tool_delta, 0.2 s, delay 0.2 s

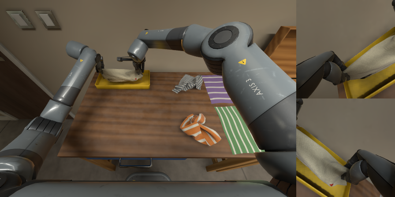R -63 459 578, 1 100 1, -1 -1 100, 0, tips 15 37 124, 24 50 125, 6 51 125, -13 47 121. L -293 460 580, 1 100 0, 0 0 -100, 0, tips 15 -39 124, 24 -51 125, 6 -47 125, -13 -48 121. Base. Head 0 52. Camera 1416, 0 79 62, 100 0 0

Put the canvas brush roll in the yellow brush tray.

R500507514500500500500t505531486i498481491m500491495r500500500 L500492515t505469486i498520491m500508495r500500500 B500500500 E501500
